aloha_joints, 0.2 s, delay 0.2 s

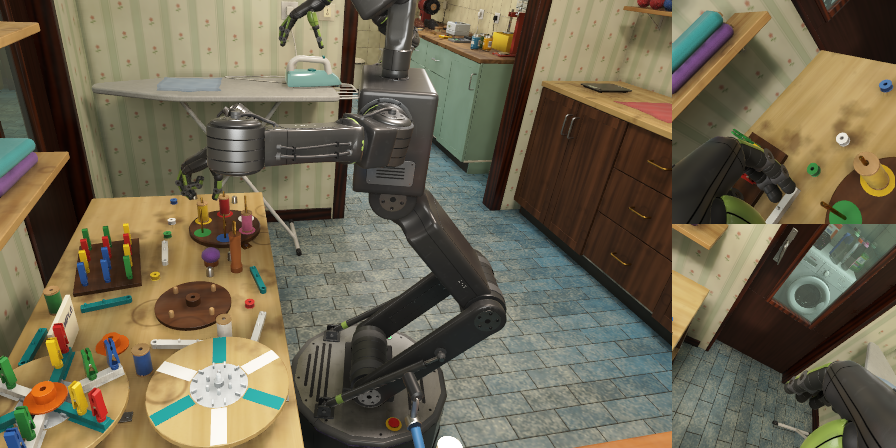R joints 46 111 2 115 114 -92 24, 287 -400 1206, 0 0 -100, 100 0 0, 96, tips 15 -12 123, 21 106 124, 4 106 125, -13 107 122, -28 104 102. L joints 98 40 -103 123 53 -76 89, 461 105 918, 1 -1 -100, -100 2 -1, 43, tips 15 -18 124, 23 -75 126, 7 -76 125, -10 -40 66, -21 -39 60. Torso joints 372. Base. Camera 99 1139 1437, 3 -87 -49, -100 -6 5
[1.717, 0.700, -1.799, 2.138, 0.929, -1.320, 1.553, 0.44, 0.015, -0.018, 0.124, 0.023, -0.075, 0.126, 0.007, -0.076, 0.125, -0.010, -0.040, 0.066, -0.021, -0.039, 0.060, 0.799, 1.938, 0.043, 2.000, 1.986, -1.597, 0.415, 1.00, 0.015, -0.012, 0.123, 0.021, 0.106, 0.124, 0.004, 0.106, 0.125, -0.013, 0.107, 0.122, -0.028, 0.104, 0.102, 0.372, 0.000, 0.000, 0.000]

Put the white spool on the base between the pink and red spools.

[1.778, 1.029, -1.859, 2.319, 0.927, -1.269, 1.442, 0.45, 0.015, -0.018, 0.124, 0.023, -0.076, 0.125, 0.007, -0.076, 0.125, -0.010, -0.040, 0.065, -0.021, -0.039, 0.060, 0.793, 1.941, 0.050, 1.994, 1.989, -1.599, 0.411, 1.00, 0.015, -0.012, 0.123, 0.021, 0.106, 0.124, 0.004, 0.106, 0.125, -0.013, 0.107, 0.122, -0.028, 0.104, 0.102, 0.370, 0.000, 0.000, 0.000]
